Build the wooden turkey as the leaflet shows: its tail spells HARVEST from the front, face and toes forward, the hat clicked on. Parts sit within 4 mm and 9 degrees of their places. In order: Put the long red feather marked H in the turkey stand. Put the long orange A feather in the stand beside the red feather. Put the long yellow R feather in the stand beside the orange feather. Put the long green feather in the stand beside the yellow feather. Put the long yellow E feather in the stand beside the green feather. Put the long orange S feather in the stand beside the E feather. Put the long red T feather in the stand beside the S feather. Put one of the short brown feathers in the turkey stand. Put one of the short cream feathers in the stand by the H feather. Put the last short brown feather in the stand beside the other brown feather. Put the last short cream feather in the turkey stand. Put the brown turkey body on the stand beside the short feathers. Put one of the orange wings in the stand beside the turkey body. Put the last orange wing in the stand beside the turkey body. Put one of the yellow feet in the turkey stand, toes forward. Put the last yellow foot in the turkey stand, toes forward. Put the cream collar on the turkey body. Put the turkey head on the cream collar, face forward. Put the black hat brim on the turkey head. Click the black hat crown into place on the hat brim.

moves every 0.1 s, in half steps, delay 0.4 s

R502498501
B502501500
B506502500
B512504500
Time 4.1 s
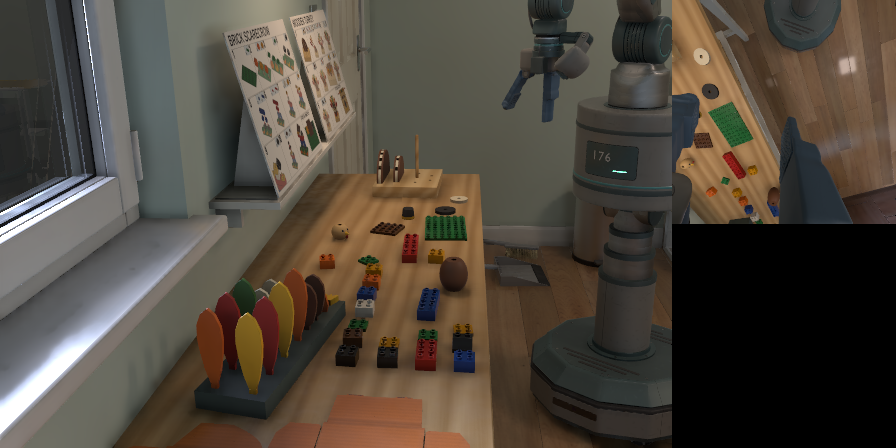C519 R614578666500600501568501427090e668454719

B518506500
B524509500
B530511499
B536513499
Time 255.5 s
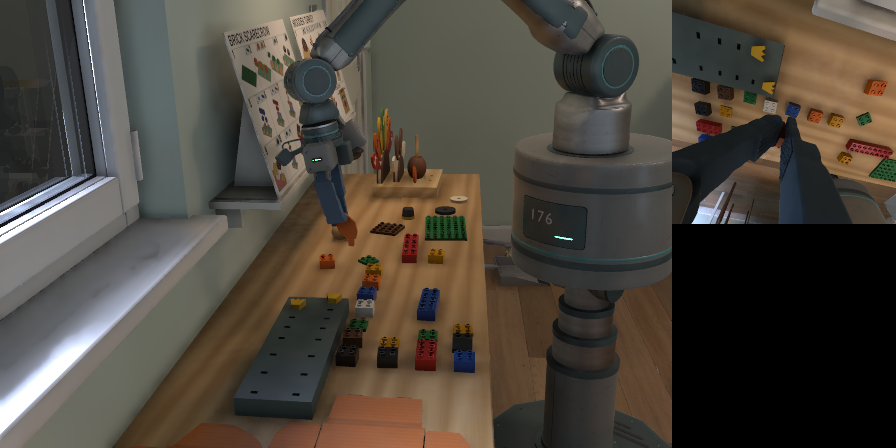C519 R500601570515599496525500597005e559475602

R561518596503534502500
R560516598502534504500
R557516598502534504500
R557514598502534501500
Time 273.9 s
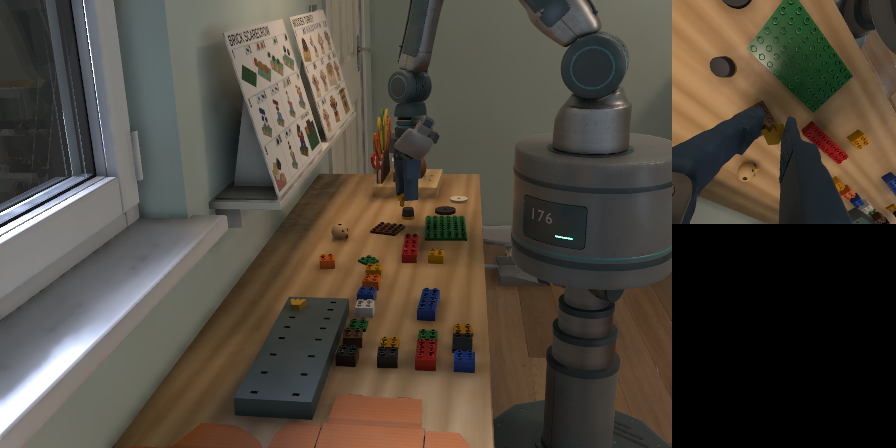C519 R540621669498599487528489405026e571467664

R540502611500534500500
R540502611502534501500
R540500611500534500500
R537498612499534502500
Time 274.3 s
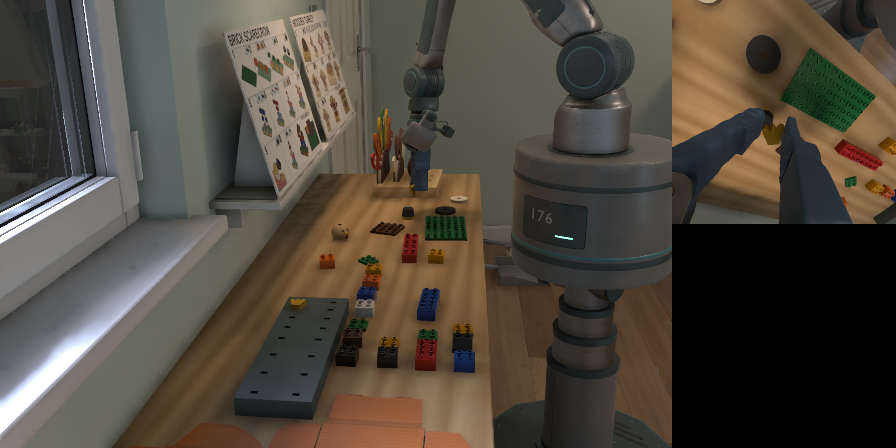C519 R549621692494599488505488401026e579469679

R536498614499534502500
R534498613499532502500
R530494612499530502500
R525492609498526499500
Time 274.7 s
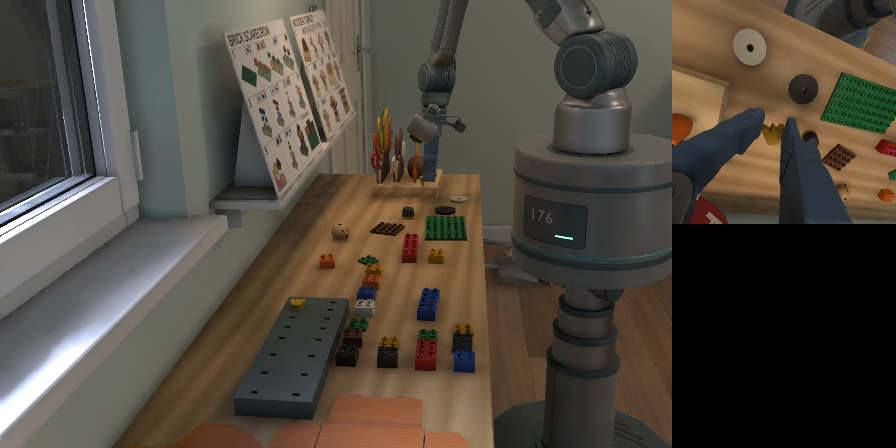C519 R557622715491599488480487403026e588472691

R518492600500518500500
R512498587
R509508566
R504516547
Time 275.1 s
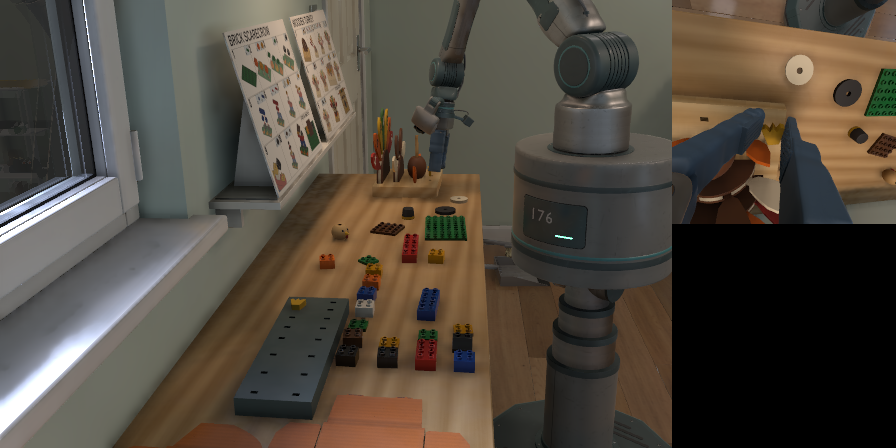C519 R563621738487599489459484410026e595478701

R503520525
R501516510
hold
R499500497500502500500
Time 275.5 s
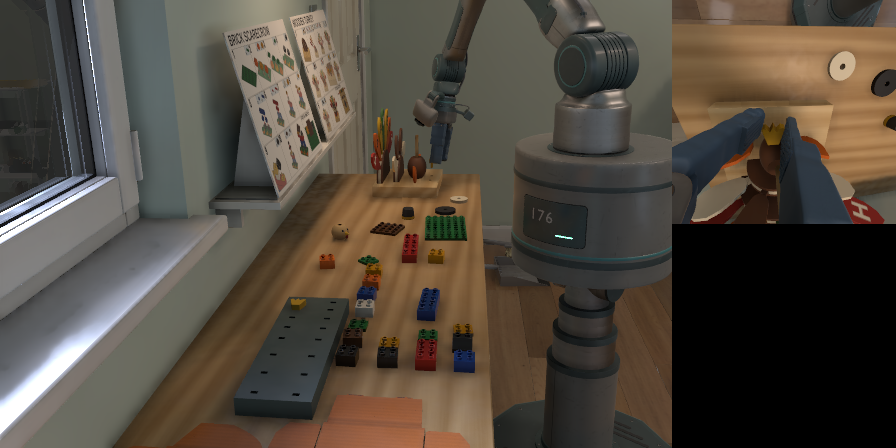C519 R566622755486598489454484412026e598485708

hold
hold
R501498498
hold
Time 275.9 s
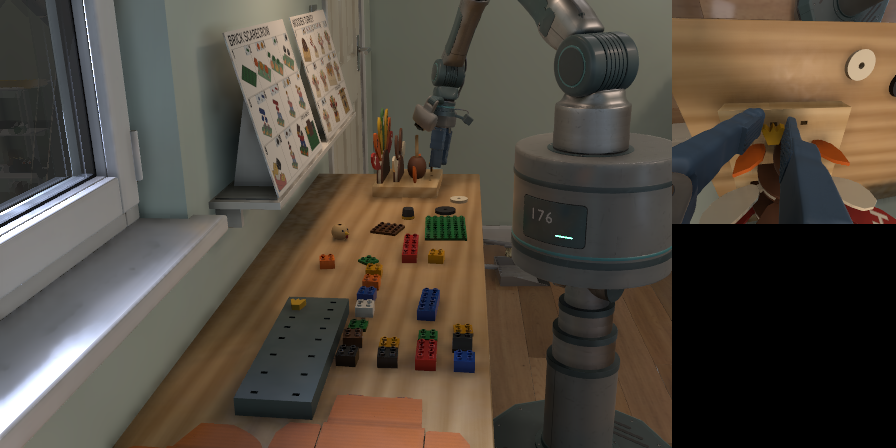C519 R566625758486599490454485412026e597487709

R499498497
hold
hold
R500498496
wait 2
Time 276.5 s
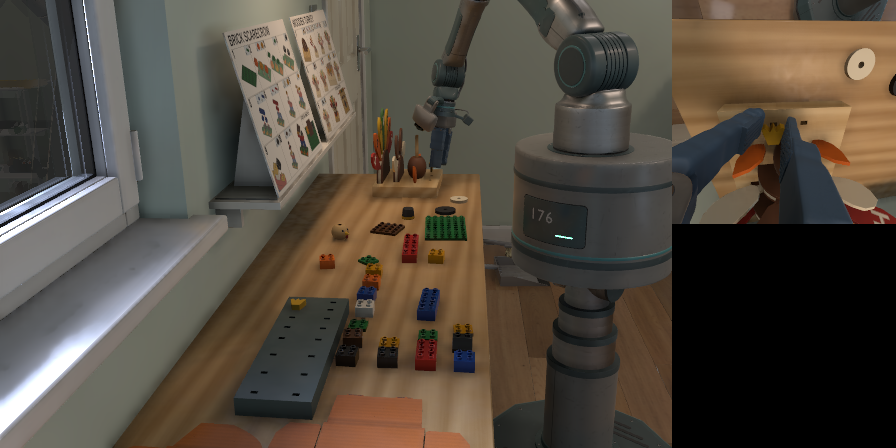C519 R566625758486599490454484413026e597487709

R501498498500498500500
R501500498499498497500
R501502498498496496500
R499502497
R500504496498498499500
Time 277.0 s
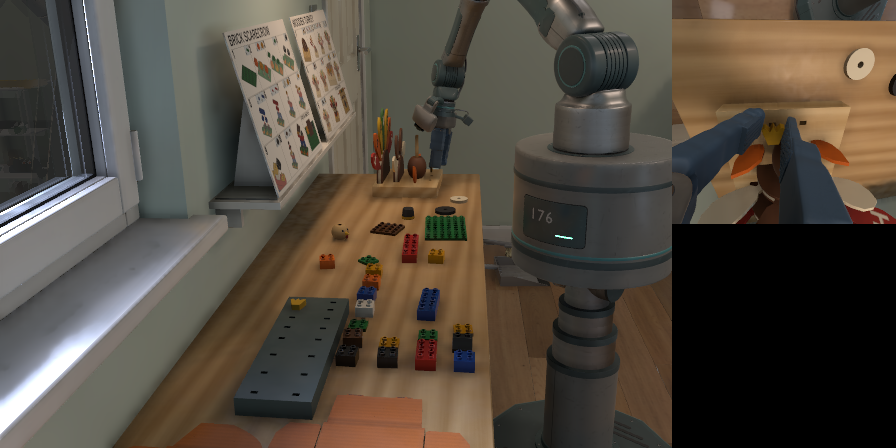C519 R566625757486599490454484413026e597487709

R502506497498498499500
R501510498
R500512500
R499514497
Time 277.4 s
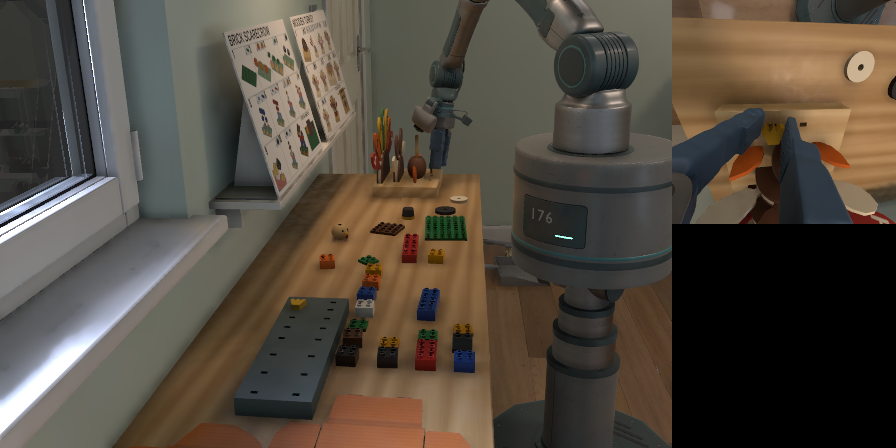C519 R566626757488599488455484412026e597488710

R499516497
R501514498
R501510498
hold
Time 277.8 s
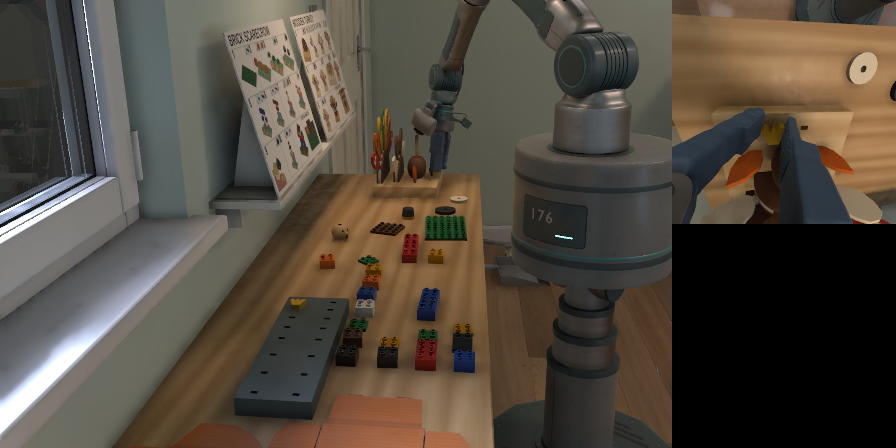C519 R566629757489599487456483412026e596491711

hold
R499500497500500500510
R499500497500500500506
hold
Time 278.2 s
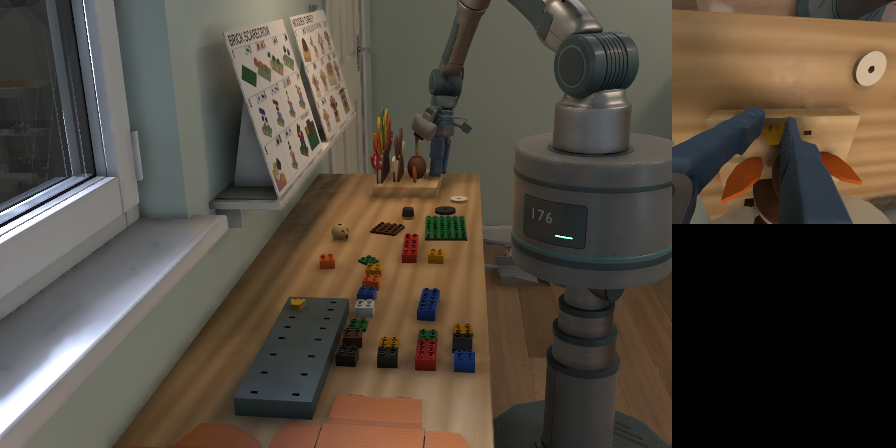C519 R566632757489599487456483412026e596492712

hold
hold
hold
hold
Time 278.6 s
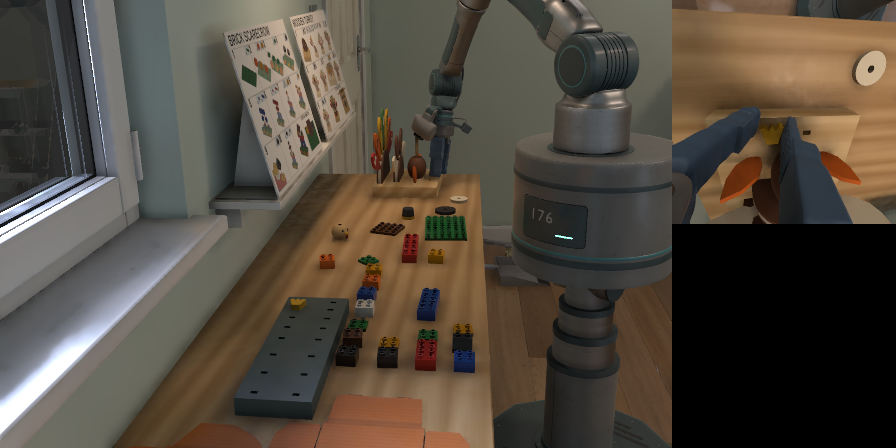C519 R566631757489599487456484412035e595492712

hold
R501492498
R502480497
R504466500
R504456500
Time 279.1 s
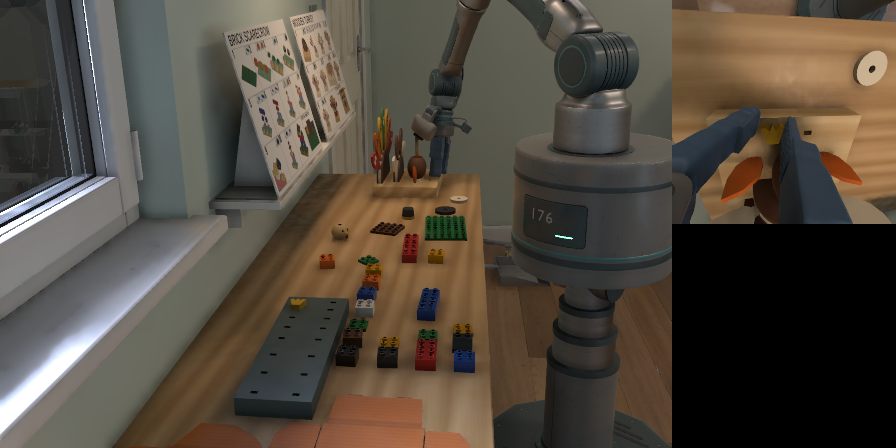C519 R566632757489599488456484412031e596492712

R501456491
R495458474
R486462447
R477468423
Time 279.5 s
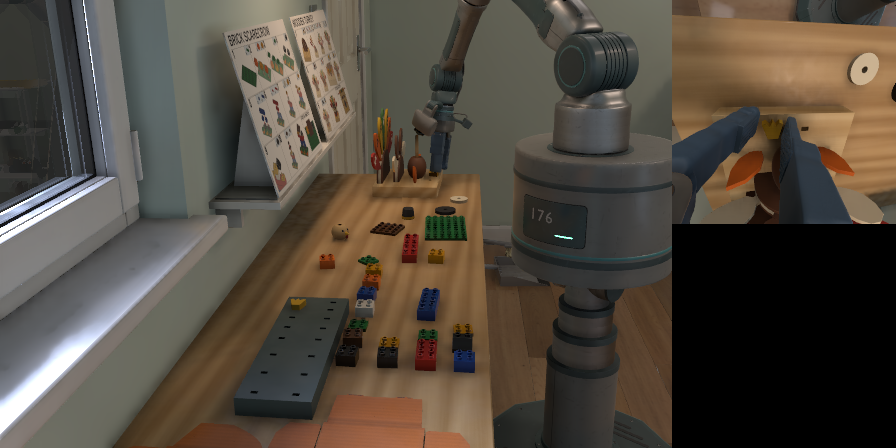C519 R567626758489599487456484412032e597488710

R471474402
R467480393
R466484390
R466488390
